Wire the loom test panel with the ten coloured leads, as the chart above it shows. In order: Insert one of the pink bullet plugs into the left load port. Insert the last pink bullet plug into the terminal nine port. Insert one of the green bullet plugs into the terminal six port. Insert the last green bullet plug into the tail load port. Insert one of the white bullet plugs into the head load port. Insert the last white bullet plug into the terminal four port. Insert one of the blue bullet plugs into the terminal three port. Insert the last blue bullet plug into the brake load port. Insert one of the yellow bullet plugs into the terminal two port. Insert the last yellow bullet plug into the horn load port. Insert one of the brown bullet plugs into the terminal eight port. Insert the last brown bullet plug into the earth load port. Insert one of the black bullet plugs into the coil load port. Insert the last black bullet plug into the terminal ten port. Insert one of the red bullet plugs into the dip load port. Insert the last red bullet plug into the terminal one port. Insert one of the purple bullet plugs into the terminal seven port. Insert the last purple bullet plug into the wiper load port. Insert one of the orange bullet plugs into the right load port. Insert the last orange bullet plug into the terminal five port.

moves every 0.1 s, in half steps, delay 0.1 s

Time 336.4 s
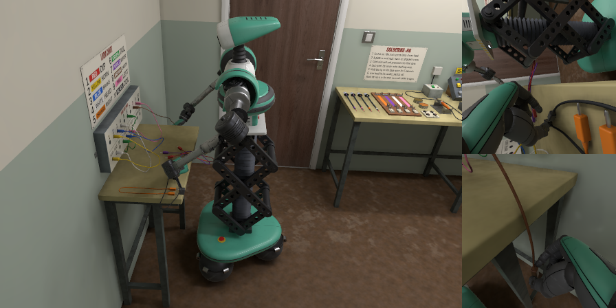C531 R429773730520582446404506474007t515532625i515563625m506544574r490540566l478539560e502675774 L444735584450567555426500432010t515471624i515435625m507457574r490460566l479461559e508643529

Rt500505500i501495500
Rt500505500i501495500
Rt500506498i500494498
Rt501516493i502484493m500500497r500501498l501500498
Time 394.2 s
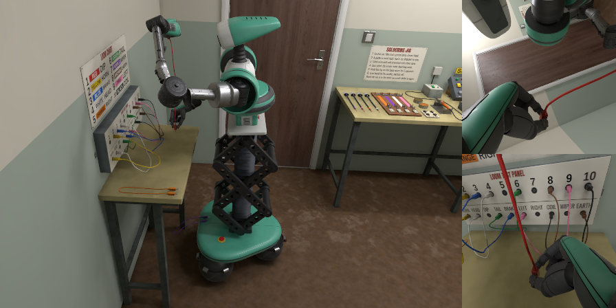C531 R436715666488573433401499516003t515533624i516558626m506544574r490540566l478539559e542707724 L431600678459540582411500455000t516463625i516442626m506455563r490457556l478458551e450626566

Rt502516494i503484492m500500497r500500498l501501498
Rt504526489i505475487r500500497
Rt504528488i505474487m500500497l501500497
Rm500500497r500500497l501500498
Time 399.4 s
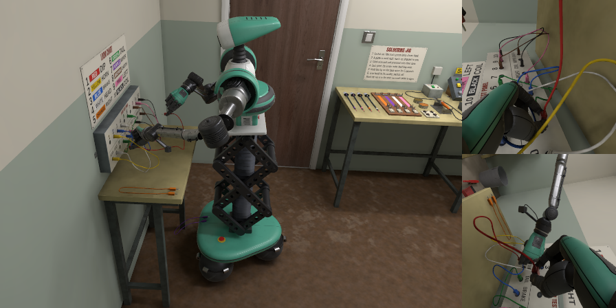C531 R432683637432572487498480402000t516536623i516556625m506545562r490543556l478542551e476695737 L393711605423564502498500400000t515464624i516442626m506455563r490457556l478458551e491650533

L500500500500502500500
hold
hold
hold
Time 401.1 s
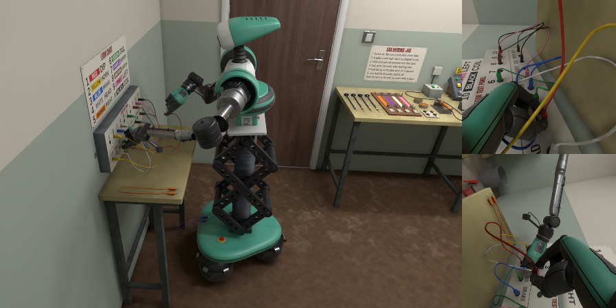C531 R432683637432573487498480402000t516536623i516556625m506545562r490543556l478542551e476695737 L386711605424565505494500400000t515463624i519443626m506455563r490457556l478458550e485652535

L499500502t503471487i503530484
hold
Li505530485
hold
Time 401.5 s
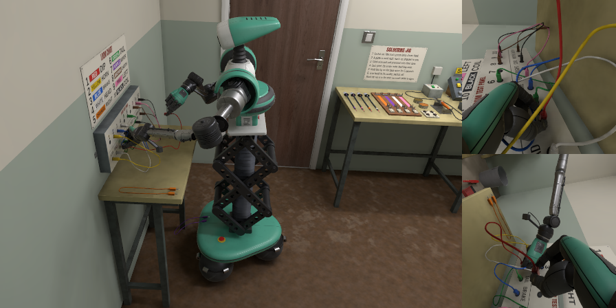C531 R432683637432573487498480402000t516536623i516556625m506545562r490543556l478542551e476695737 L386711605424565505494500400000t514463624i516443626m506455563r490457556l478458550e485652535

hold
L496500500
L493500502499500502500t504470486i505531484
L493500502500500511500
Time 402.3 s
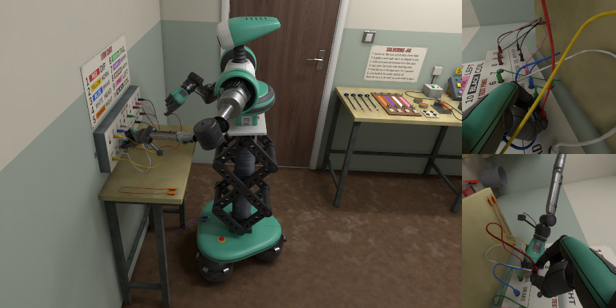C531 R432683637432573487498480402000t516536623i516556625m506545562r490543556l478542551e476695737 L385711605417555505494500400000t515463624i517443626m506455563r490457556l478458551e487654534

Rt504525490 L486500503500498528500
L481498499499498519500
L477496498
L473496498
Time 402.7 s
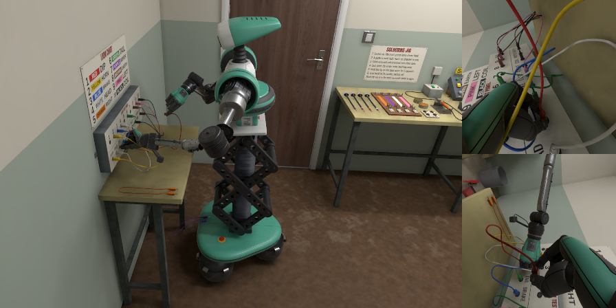C531 R433683637432572487498480402000t516535623i517556625m506545562r490543556l478542551e476695737 L384712605409540504495500400000t516463624i517443626m506455563r490457556l478458551e491662535

L473496498
hold
hold
L475496497
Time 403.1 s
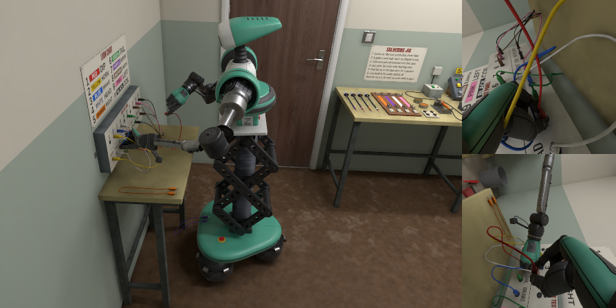C531 R433682637432572487498480402000t516535624i517556625m506545562r490543556l478542551e476695737 L383712605409540505495500400000t516463624i517443626m506455563r490457556l478458551e491663536

hold
hold
L484496496t501478491i503522490m500500502r500501502l500501501
L494496498t500495497i500506496m500501505r500501504l501502505
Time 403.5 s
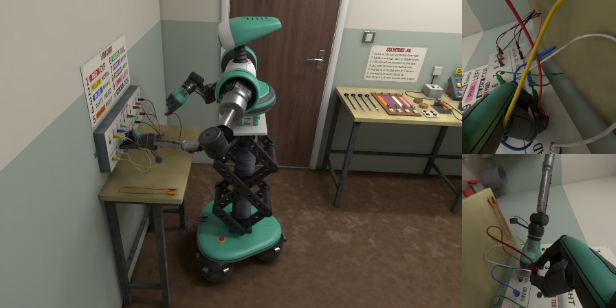C531 R433682637432572487498480402000t516535624i517556625m506545562r490543556l478542551e476695737 L383712605409540505495500400000t516463624i517443626m506455563r490457556l478458551e491663536

L501496498t499506500i499494499m500503508r500503507l501502506
L511496500t498508500i498492499m500501509r500502508l501502507
L530490501500500494500t498509501i498492500m500500508
L551486502499504485500t499505500i498494500m500499506r500500502
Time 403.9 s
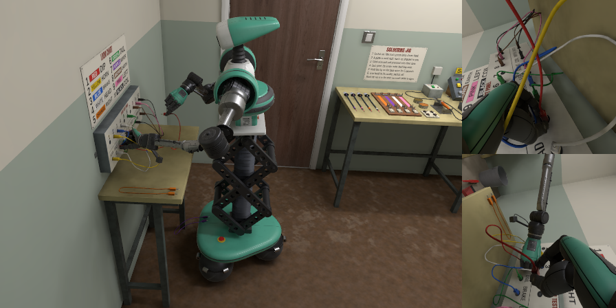C531 R432683637433573487498480402000t516535624i517556625m506545562r490543556l478542551e476695737 L384711605408540504495500400007t515469624i516437625m506457572r490460564l479461558e492663535

L566476500495510479500t500501500r500500501l500500501
L578472498490516475500r500500501
L579466496487522478500t501497500m499500500
L578462493486526480500t501489498i501509498m500501497r500500499l500500499
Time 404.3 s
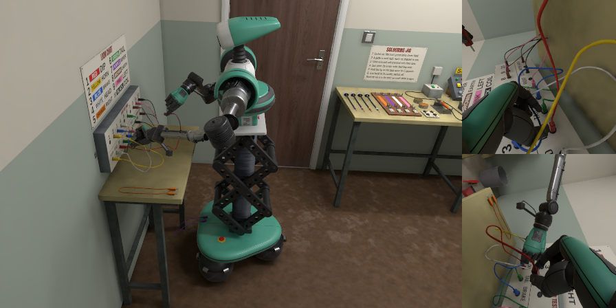C531 R432683637432573487498480402000t516535624i517556625m506545562r490543556l478542551e476695737 L399706605416553509486496401012t515472624i515433625m507456576r490460566l478461559e497649531

L572452485486528480500t502481494i503517495r500500497l501500497
L566444474488528481500t502478492i504522493m500500497
L555442468491524484500t501487495i502513496m500500497r500500497
L543448467494518487500t500498500i500503500m500500497r500500497l501499498e540480496
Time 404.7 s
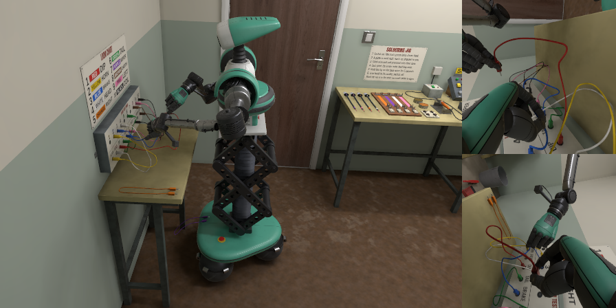C531 R432683637432573487498480402000t516535624i517556625m506545562r490543556l478542551e476695737 L414696601427565519467490406000t516456620i517446622m506457573r490460563l479461557e507639528

L532456472497516490500t499515504i498489503m500500502r500500502l500500502e530488501
L524464477498512493500t499514504i498489503m500500502r500500502l500500502
L514482486498506495500l500501503
Lm500500501r500500502l500500502
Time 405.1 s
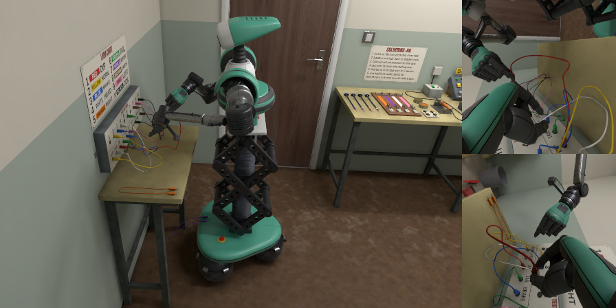C531 R432683637432573487498480402000t516535624i517556625m506545562r490543556l478542551e476695737 L421688595433570524458490410006t515468624i515437625m506457574r490460564l479461558e514634528

hold
hold
hold
hold
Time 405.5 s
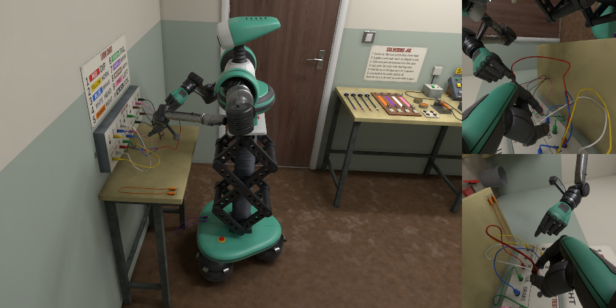C531 R432683637432573487498480402000t516535624i517556625m506545562r490543556l478542551e476695737 L421688595433571524457490410010t515471625i515435625m506457574r490460566l479461559e514634528

hold
hold
hold
hold
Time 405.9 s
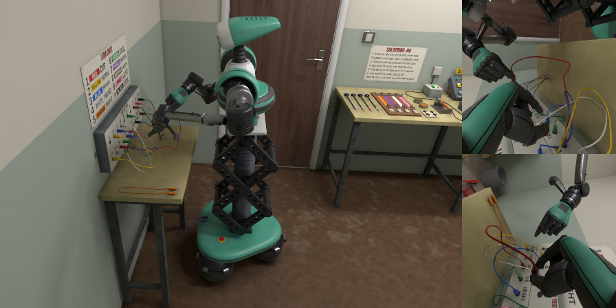C531 R432683637432573487498480402000t516535624i517556625m506545562r490543556l478542551e476695737 L421688595433571524457490410010t515471625i515435625m506457574r490460566l479461559e514634528

hold
hold
hold
hold
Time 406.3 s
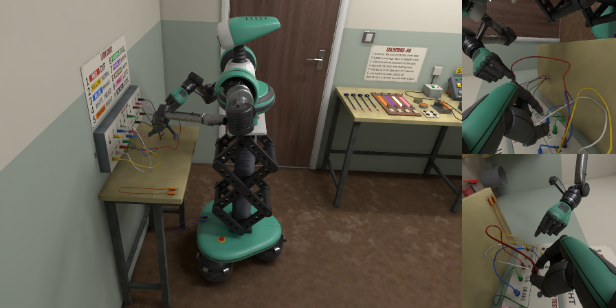C531 R432683637432573487498480402000t516535624i517556625m506545562r490543556l478542551e476695737 L421688595433571524457490410010t515471625i515435625m506457574r490460566l479461559e514634528

L516506485500498496500
L534514466501496492500
L552524447500492489500
R501498496 L565530435499490487500
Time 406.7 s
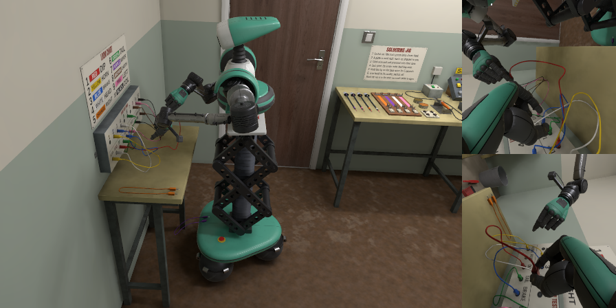C531 R432683637433573487498480402000t516535624i517556625m506545562r490543556l478542551e476695737 L426690590436573522459492409010t515471625i515435625m506457574r490460566l479461559e518632529

R496496477 L570532428499490485500
R490494453497500501500 L570532428501490485500
R482490429 L568532428501490485500
R478488410496500500500 L568534429499490485500
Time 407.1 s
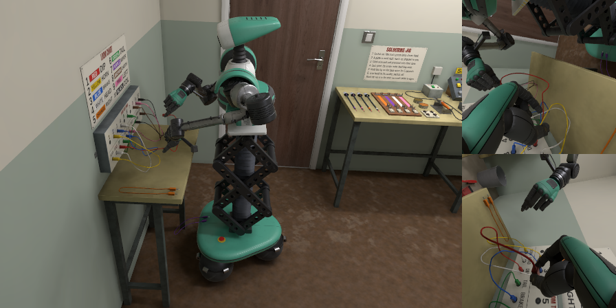C531 R431682630432572486498479402000t516535624i517556625m506545562r490543556l478542551e474695732 L441697575442579518465495406010t515471625i515435625m506457574r490460566l479461559e532625532

R477488403495500502500 L569538432499488485500
R472492404495500502500 L571544437498486484500e542498518
R467500406496498505500 L570552445497484486500e540506518
R463508407496498505500e477476436 L567562453494480487500e539512517
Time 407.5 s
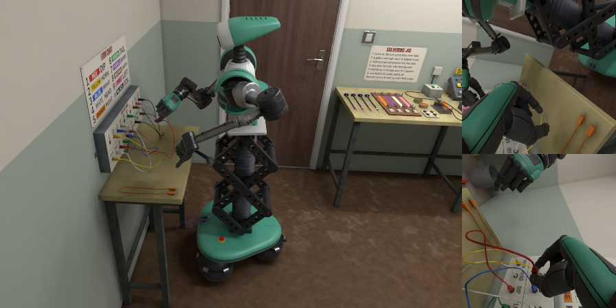C531 R425680610431571484498477403000t516535624i517556625m506545562r490543556l478542551e467694714 L456706560449585512474498403010t515471625i515435625m506457574r490460566l479461559e543622537

R457514411497498507500e460456453 L564574467492476488500e532506517
R449520414497498507500e449436466 L558580482489472489500
R443526420499496508500e448428467 L552588498486470491500
R438526427499498508500e457424462 L545592511484468492500
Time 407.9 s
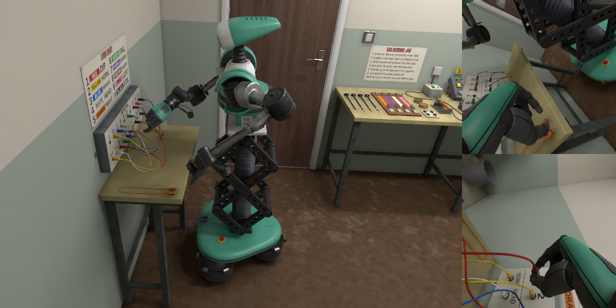C531 R415684590428567483500476403000t516535624i517556625m506545562r490543556l478542551e460685703 L470723553455589497492493401010t515471625i515435625m506457574r490460566l479461559e549623540

R427526438498500506500e464424460 L540596518483466494500
R419522454499502504500e472424461 L537592521483468494500
R424518475497504501500e479436471 L532582518486472492500
R434510492497506501500e486448482 L526568516488474493500
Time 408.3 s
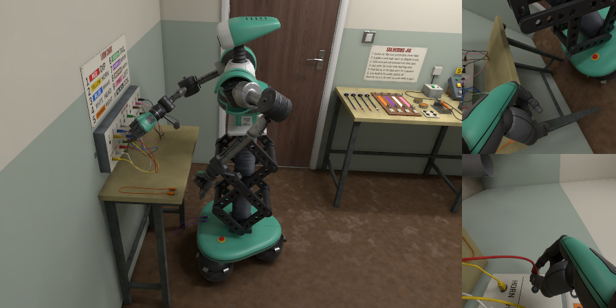C531 R400689578425564484500476403000t516535624i517556625m506545562r490543556l478542551e452668694 L479743556463590477515481403010t515471625i515435625m506457574r490460566l479461559e545624537

R450508502498506499500e492468486 L521554512491480495500
R464504504 L515540510493486495500
R482502502500502500500 L509520505496492499500
L504506501498496499500
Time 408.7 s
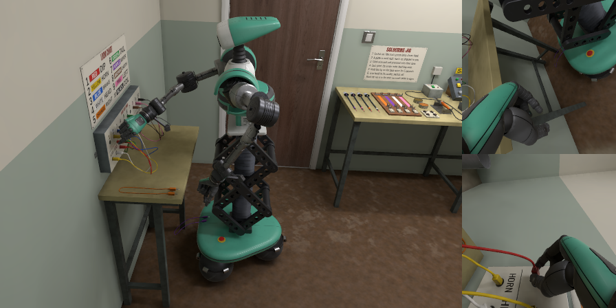C531 R390690578424564486497475403000t516535624i517556625m506545562r490543556l478542551e450661690 L483754559470590467527475407010t515471625i515435625m506457574r490460566l479461559e534628532

hold
hold
hold
R500500500
R500502500498496499500
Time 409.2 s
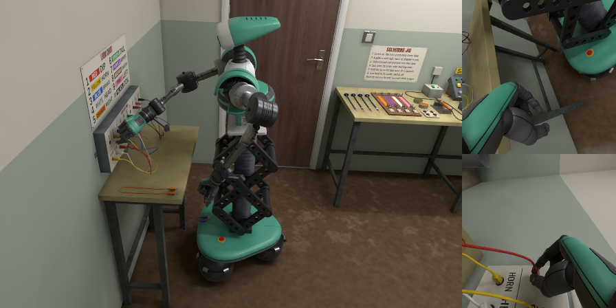C531 R390690578424564486497476403000t516535624i517556625m506545562r490543556l478542551e450661690 L483754559470589466528474407010t515471625i515435625m506457574r490460566l479461559e533629532

R497504503500488496500
R492504503500486496500
R489500502
R489500500
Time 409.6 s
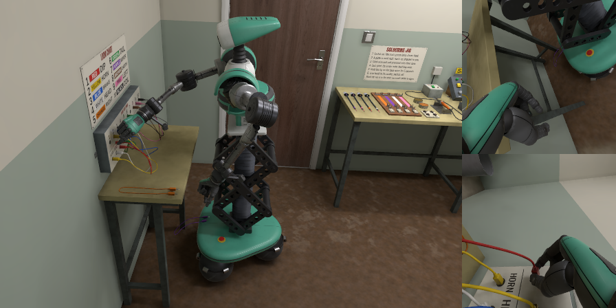C531 R389691578427565481503475403000t516535624i517556625m506545562r490543556l478542551e449659691 L483754559470589466528474407010t515471625i515435625m506457574r490460566l479461559e533629532

R489498500
R489498502
R487498501
R489498500
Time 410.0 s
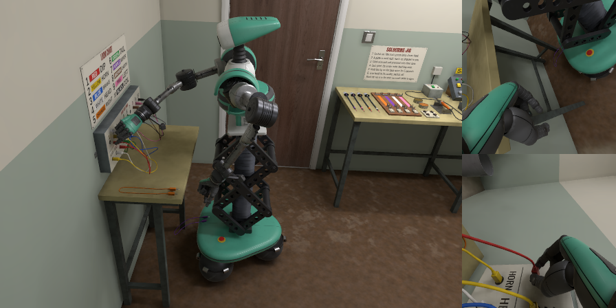C531 R386691579427565481503475403000t516535624i517556625m506545562r490543556l478542551e449658691 L483754559470589466528474407010t515471625i515435625m506457574r490460566l479461559e533629532

hold
hold
hold
hold
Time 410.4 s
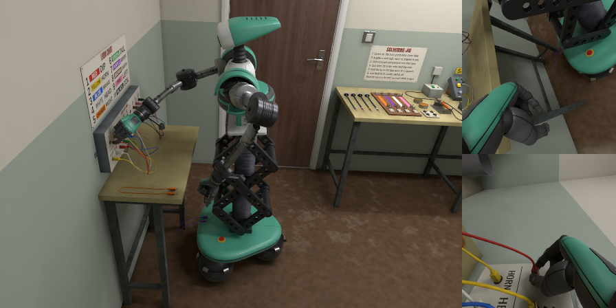C531 R385691578427565481503475403000t517535624i517556625m506545562r490543556l478542551e449657690 L484754559470589466528474407010t515471625i515435625m506457574r490460566l479461559e533629532

hold
R495502502t502527488i505473486
R492502503501502503500
R493504502500504511500
R493504502500508522500
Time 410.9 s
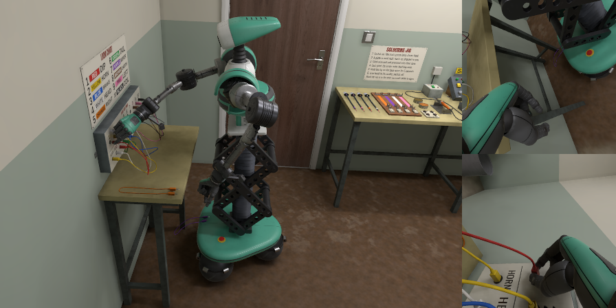C531 R385691578426565481503475403000t517535624i516556625m506545562r490543556l478542551e449657690 L484754559470589466528474407010t515471625i515435625m506457574r490460566l479461559e533629532

R493504502499512530500
R492504503499512532500e515536493
R490506503499512530500e512522492
R485504505500510528500e512520490
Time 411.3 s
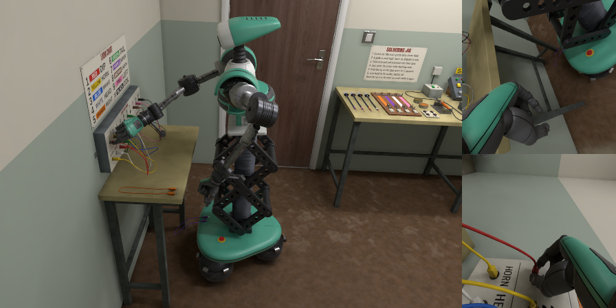C531 R384691578415550486501475403000t517535624i516556625m506545562r490543556l478542551e452665689 L484754559470589466528474407010t515471625i515435625m506457574r490460566l479461559e533629532

R480504507501508520500
R474502512
R469502514
R466502515
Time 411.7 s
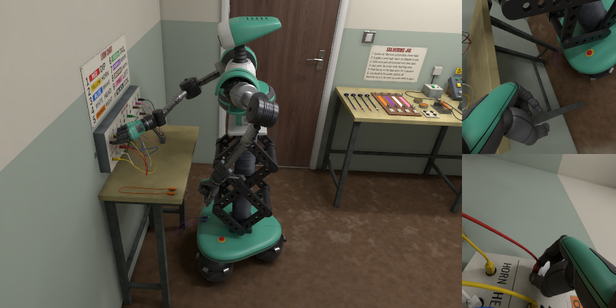C531 R384691578408538489501475403000t518536624i516556625m506545562r490543556l478542551e454668687 L484754559470589466528474407010t515471625i515435625m506457574r490460566l479461559e533629532

R469504514
hold
hold
hold
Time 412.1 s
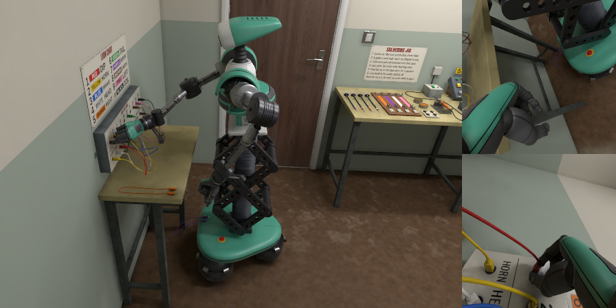C531 R383691578408538489501475403000t518536623i516556625m506545562r490543556l478542551e454668687 L484754559470589466528474407010t515471625i515435625m506457574r490460566l479461559e533629532

R482504513t500514495i503485494 L498494510502508494500
R491504512t500501500i500499500 L501490520504516489500
R498504512t500499500i499500500 L506484530506522483500
R507502509501502498500t500498500i499500499 L507480537508526479500
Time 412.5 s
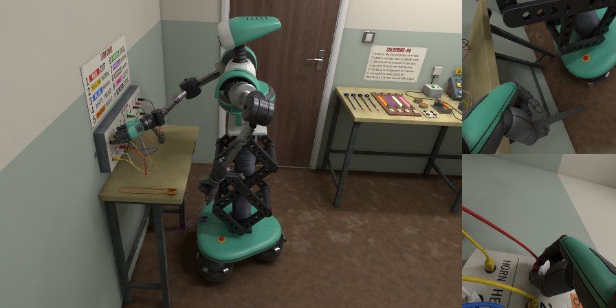C531 R383691579408538490501475403001t518536623i517559626m506545562r490543556l478542551e454668688 L484753561472592471519475405010t515471625i515435625m506457574r490460566l479461559e529626531

R523488507501500492500t500497500i500499499 L511480543509530478500
R539470504499496485500t500496500i500498498 L513484545507532477500e434484500
R555444506500494478500t499495501i500502499m500499504r500498503l501498502e473460532 L512496552507528477500e434504498
R563426515502492477500t498496501i499504499r501497504l501498503e465430542 L512518558506524479500e440534494
